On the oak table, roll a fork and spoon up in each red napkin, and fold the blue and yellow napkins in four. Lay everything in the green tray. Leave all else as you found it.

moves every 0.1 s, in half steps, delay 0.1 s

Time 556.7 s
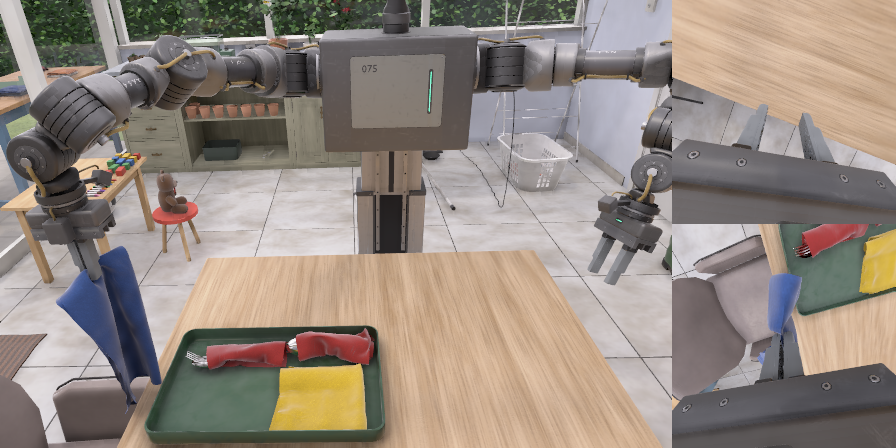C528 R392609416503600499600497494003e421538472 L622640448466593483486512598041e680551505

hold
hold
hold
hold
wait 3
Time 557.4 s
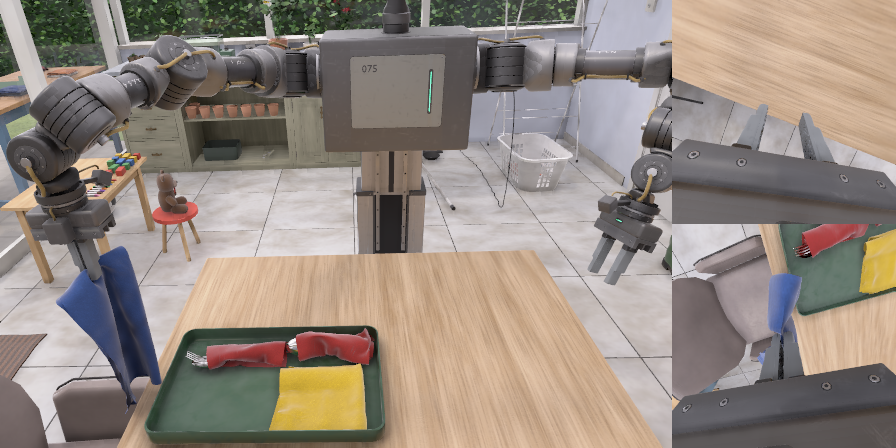C528 R392609416503600499600497494003e421538472 L622640448466593483486512598041e680551505

hold
R500500500500494500500
R500500500500490500500e502502499
R498500501500486500500e498498501
R498500501500484500500
R498500501498480501500e498500501
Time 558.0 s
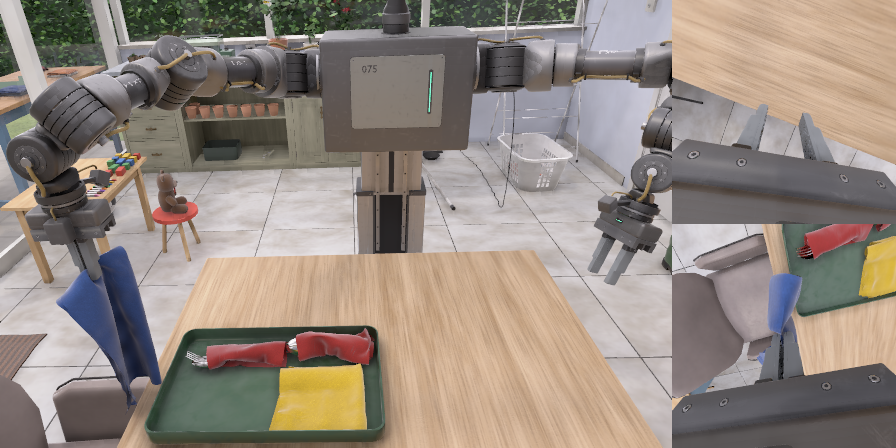C528 R392609416503600500600497500003e421538472 L622640448466593484486512598041e680551505

R500500500498478501500
R497500500498478501500e503506497
R497500500501478502500
R497502500501478502500
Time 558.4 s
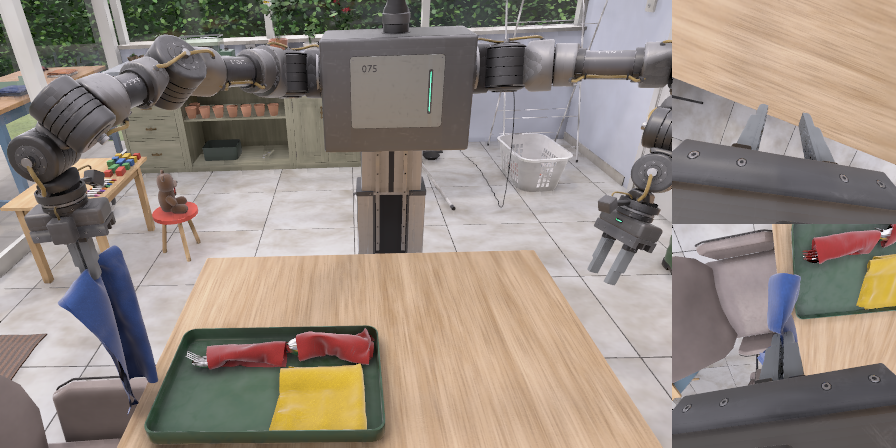C528 R391609416503600499599498514003e421538472 L622640448466593483486512598041e680551505

R500502500501478502500e502500499
R498500501498478501500
R497500500498478501500
R496500501498478501500e500502500
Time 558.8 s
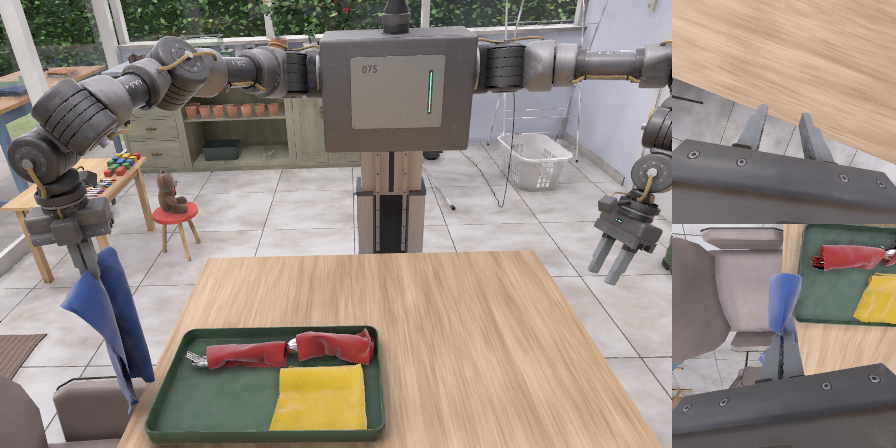C528 R391609416501600500595499531003e421538472 L623640448466593484486512598041e680551505

R496500501501478502500
R497500500501482502500e508508494
R497500500501484502500e508508494
R498500501500488500500
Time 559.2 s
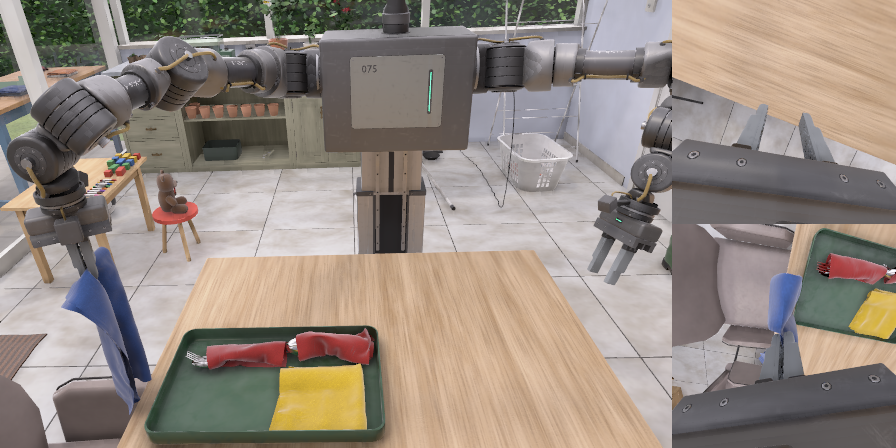C528 R390609416501600500591499542003e422539472 L622640448466593483486512598041e680551505

R498502501500490500500
R498508501
R500516500
R504526499e484502508
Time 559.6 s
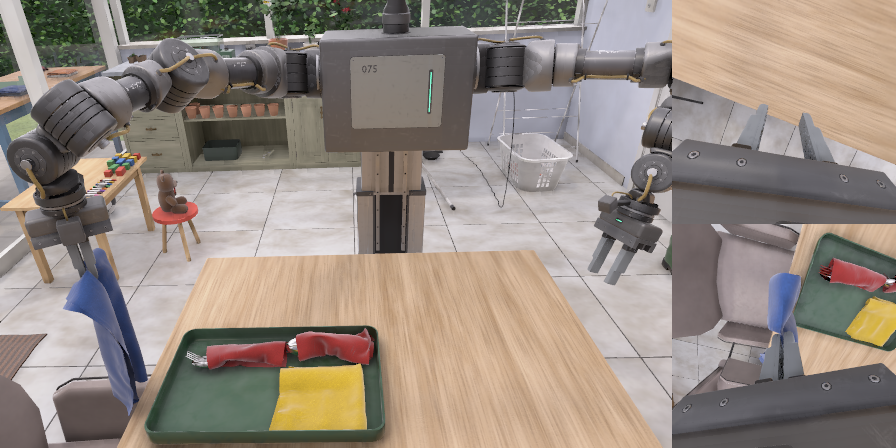C528 R390609416500600500588500548003e422539471 L622640448466593483486512598041e680551505

R506530498e475498513
R507530499
R510526500500502500500
R517522499500506500500
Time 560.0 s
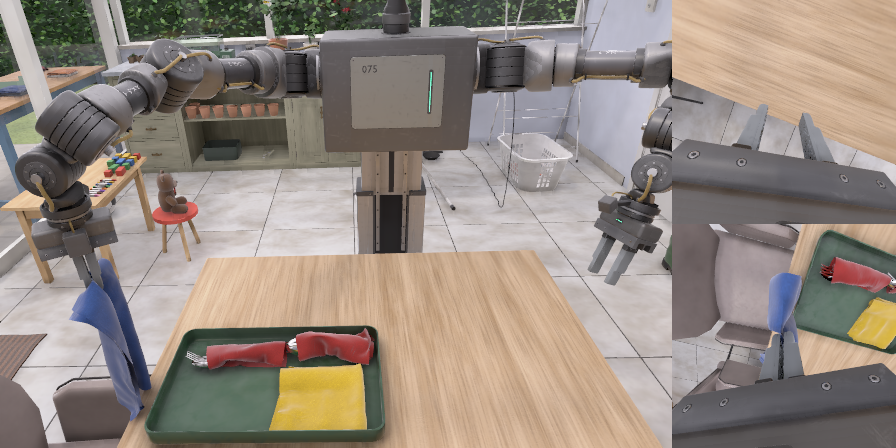C528 R391615416500600500588500548003e419540473 L622640448466593484486512598041e680551505

R523518496500510500500
R530514496500510500500
R535512495500510500500
R537512495500512500500
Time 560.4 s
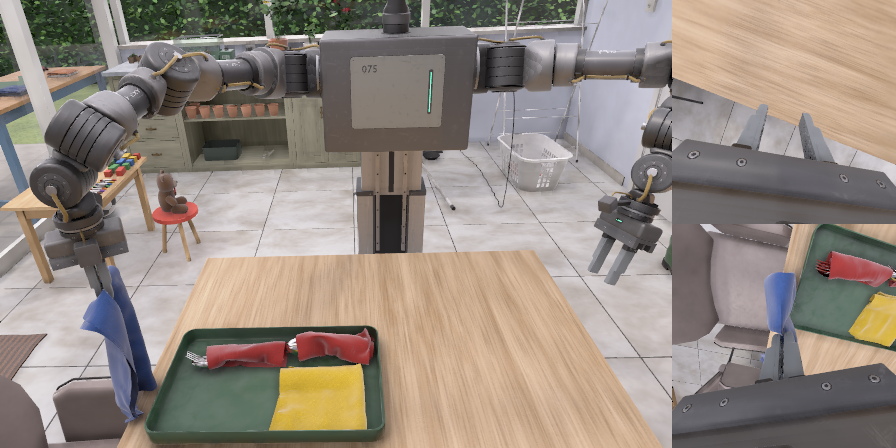C528 R395619415500600500590500543003e418541473 L622640448466593484486512598041e680551505

R540512495500512500500
R540512495500512500500
R537510495500514500500
R534510498499516498500
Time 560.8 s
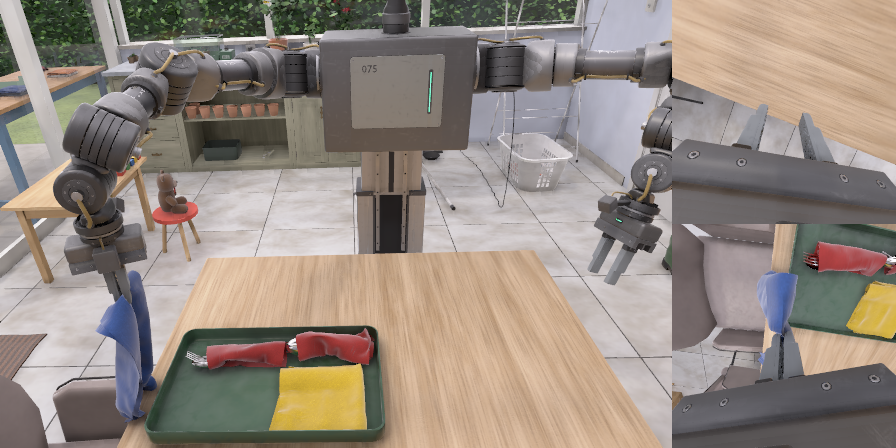C528 R403621414500600500593500536003e417541474 L622640448466593484486512598041e680551505

R534510498499518498500
R534512498500520500500
R536512496500520500500
R536512496500520500500e505502496
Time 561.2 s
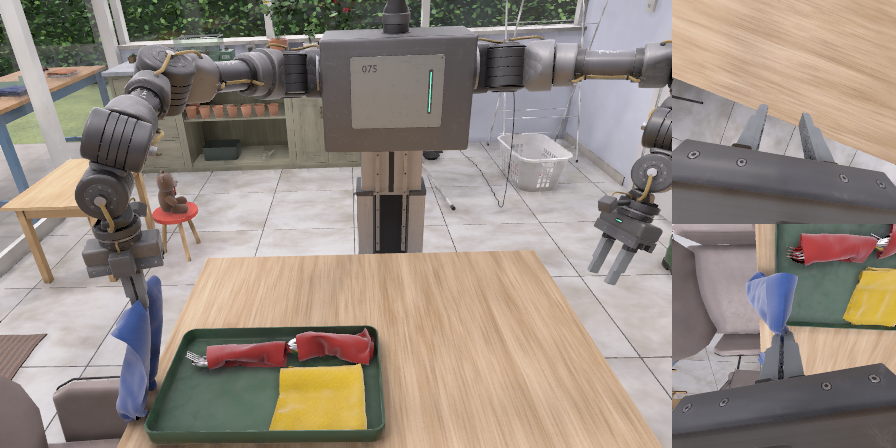C528 R410623414500600500597500524003e416542474 L622640448466593483486512598041e680551505

R534512498500520500500e505500496
R530510499500518500500e506502495
R524508498500514500500e505506496
R519506498499510498500e503504497
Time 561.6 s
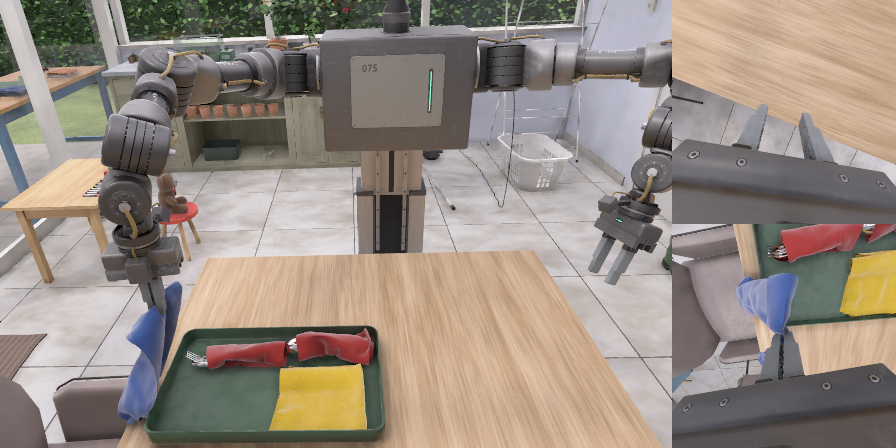C528 R417626413500600500599500511003e417542473 L622640448466593483486512598041e680551505

R514504499500508500500
hold
R503500500
hold
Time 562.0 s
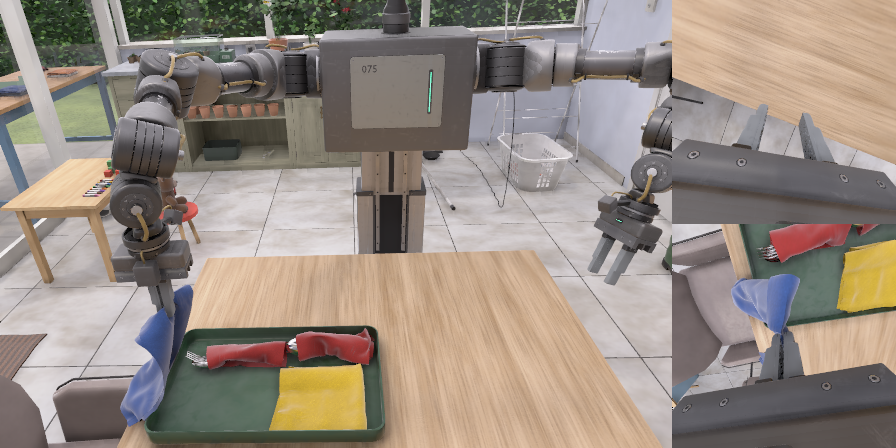C528 R420627413500600500600500505003e418543473 L622640448466593484486512598041e680551505

hold
hold
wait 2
R506502501500502500500
R513504500
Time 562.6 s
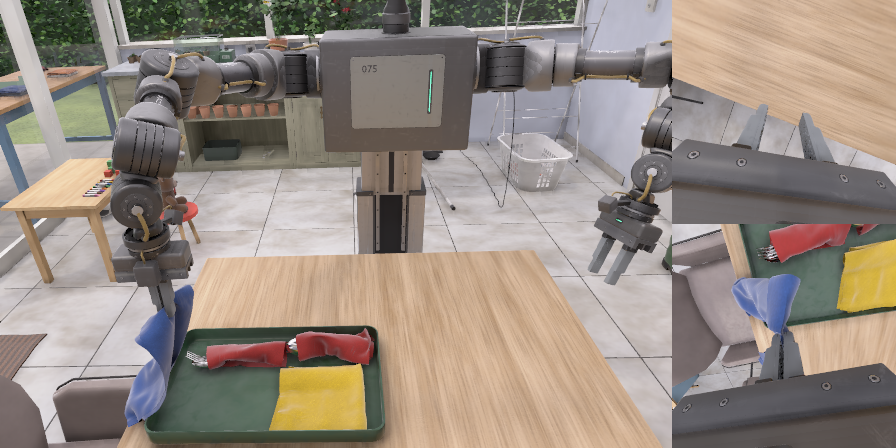C528 R420627413500600500600500505003e418543473 L622640448466593483486512598041e680551505

R518506500500502500500
R523508499500502500500
R527510498500504500500
R529512497500504500500
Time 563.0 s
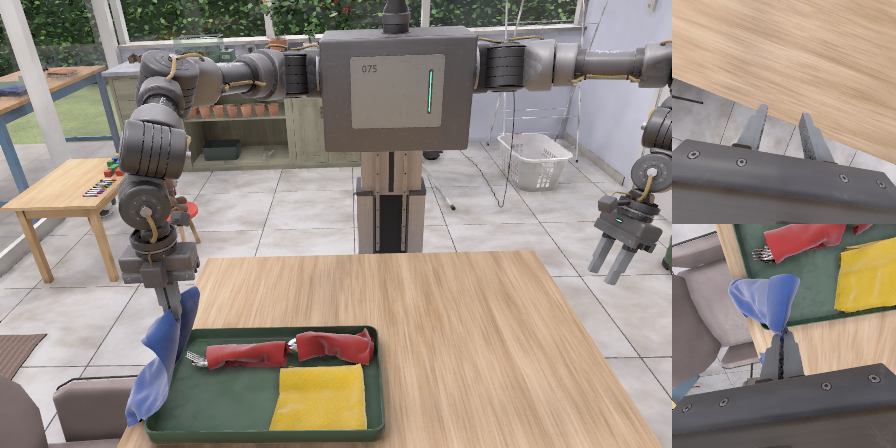C528 R424628413500600500600500504003e419544472 L622640448466593483486512598041e680551505

R529512497500504500500
R530512499500504500500e512492495
R530510499499504498500
R530510499499504498500
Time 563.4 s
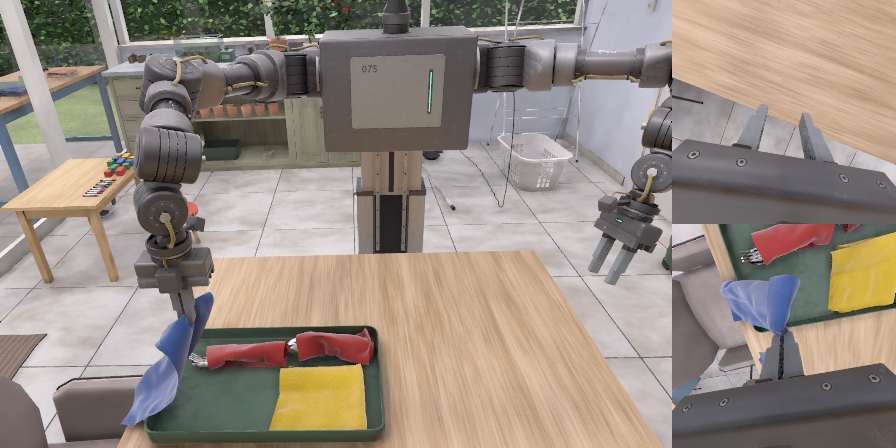C528 R430631413500600500600500501003e421544471 L622640448466593484486512598041e680551505

R529510497500504500500
R527512498500504500500
R524510498500504500500
R521508501500504500500
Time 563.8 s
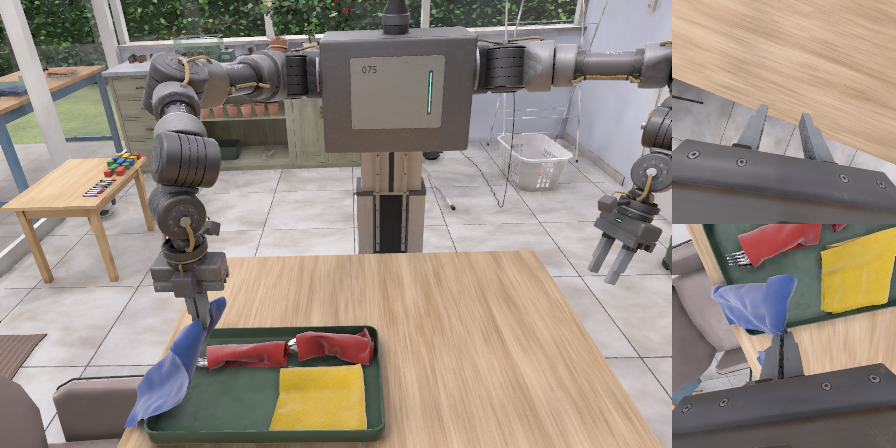C528 R435632412500600500600500499003e423545470 L622640448466593483486512598041e680551505

R517506499
R513504500
hold
hold
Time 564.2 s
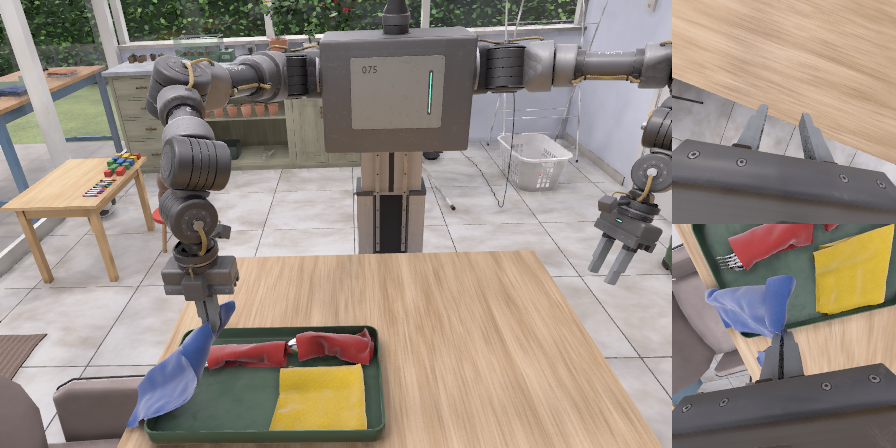C528 R438634412500600500600500497003e424546469 L622640448466593483486512598041e680551505

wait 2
R500500500
R499500498
R499500493497500500500
R497500487
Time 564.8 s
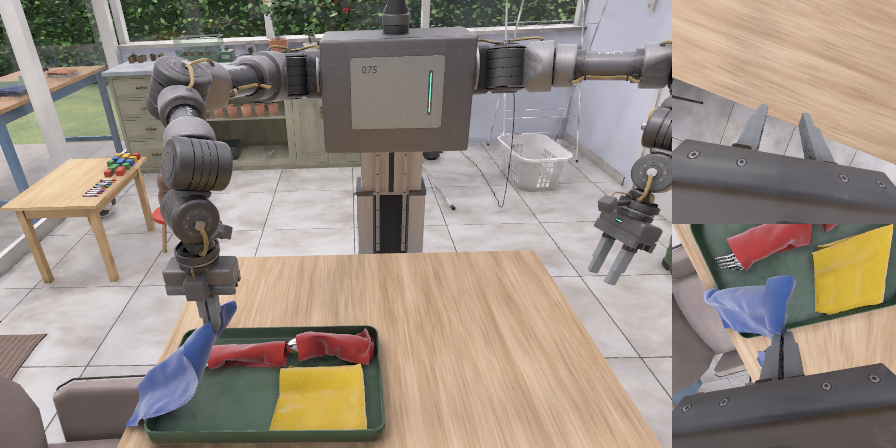C528 R439634412500600500600500497003e424546469 L622640448466593483486512598041e680551505

R496502483494500499500
R495502478493500501500
R494502474490500500500
R494500471488498502500
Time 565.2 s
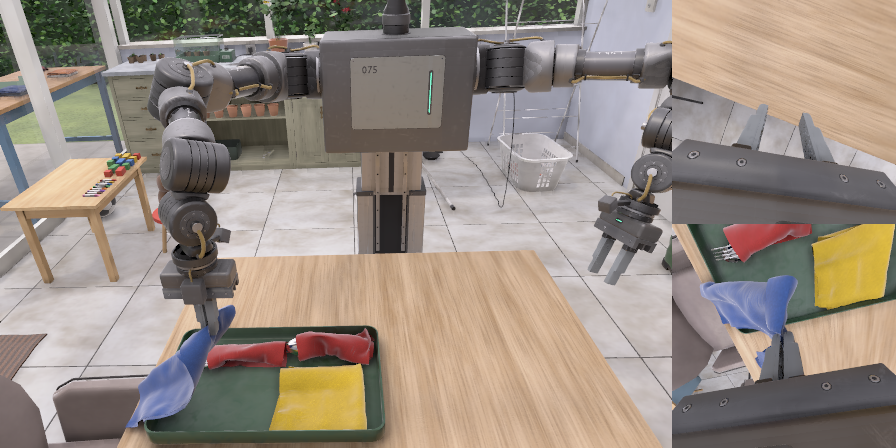C528 R438634409500600496600500497003e425546469 L622640448466593484486512598041e680551505

R494500474488498502500
R494500474490498500500
R494500474490500500500
R494502471490500500500
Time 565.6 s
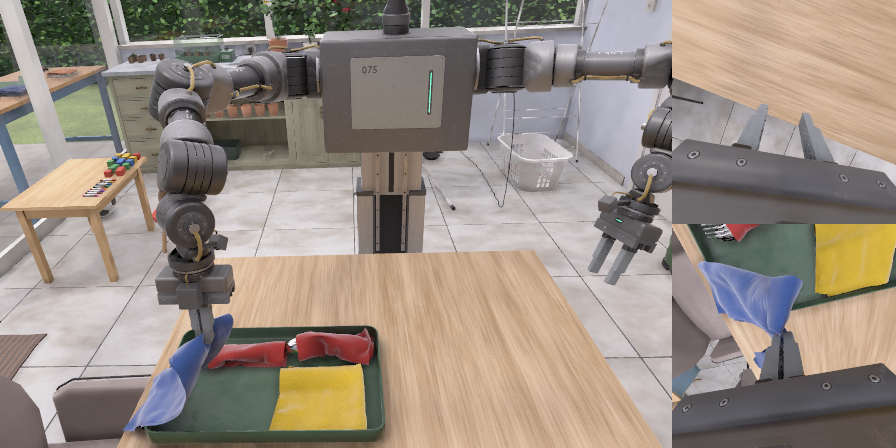C528 R437634403499599489600500498003e425547469 L622640448466593483486512598041e680551505

R494502471490498500500
R494500471490498500500
R495500473490498500500
R495500475490500500500
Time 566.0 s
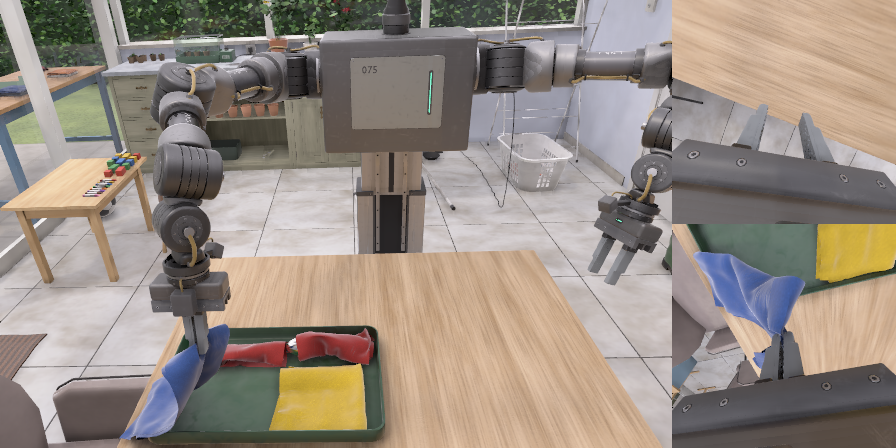C528 R436635398499599483600500499003e426548468 L622640448466593484486512598041e680551505

R495500478491500502500
R495500481493500501500
R497502484496498501500
R500502490496498501500
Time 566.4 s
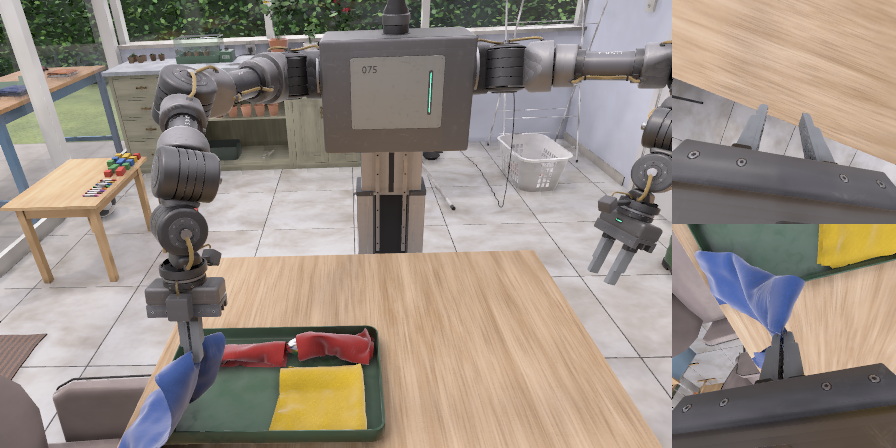C528 R435635393499597477600501499003e427549468 L622640448466593483486512598041e680551505

R501500494
hold
hold
hold
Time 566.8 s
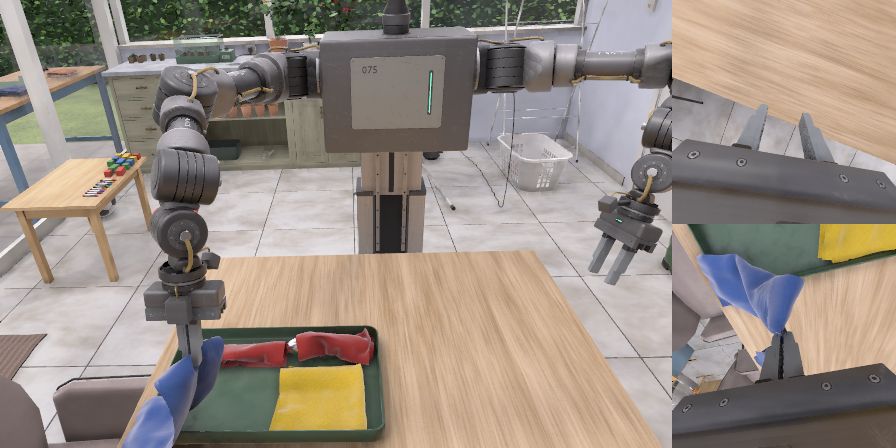C528 R435635392499597475600501500003e427550468 L622640448466593483486512598041e680551505

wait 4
R502500506502502499500
R503500513
R504500517504502499500
R504500523
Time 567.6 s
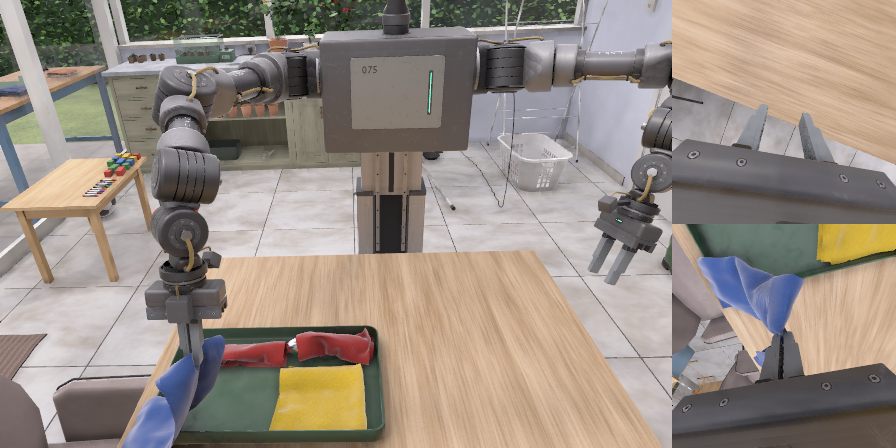C528 R436635393499597476600501499003e426550468 L622640448466593484486512598041e680551505

R505500525504502499500
R505500527504502499500
R506498529506502498500
R506498529507502499500
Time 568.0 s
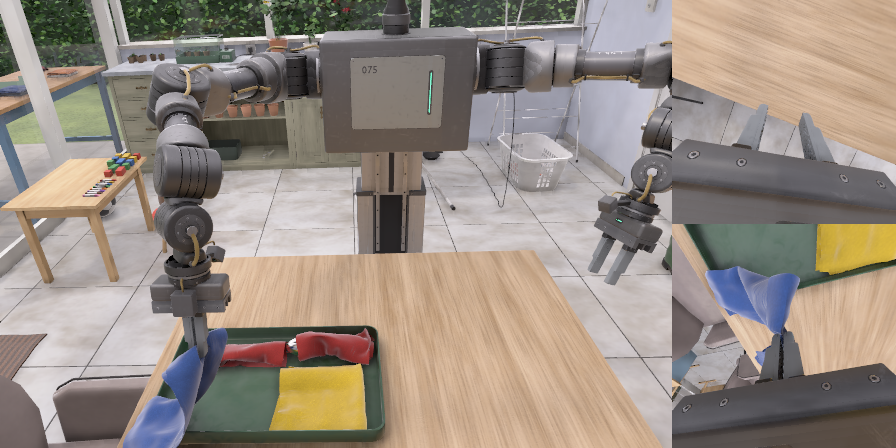C528 R436635397499598478600501498003e423549469 L622640448466593484486512598041e680551505

R506500529
R507500528504502499500
R506500529504504499500
R505498527504504499500
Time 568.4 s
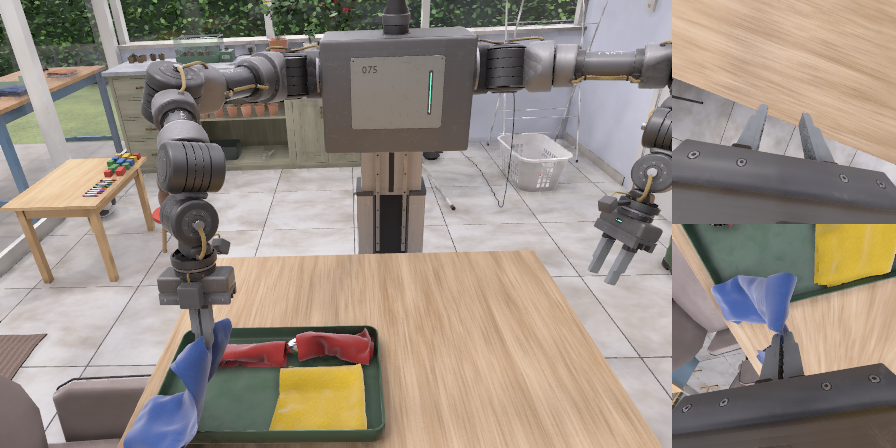C528 R438635403499598482600500497003e420548471 L622640448466593484486512598041e680551505

R505500525504502499500
R505500522504502499500
R501502517504502499500
R500502513
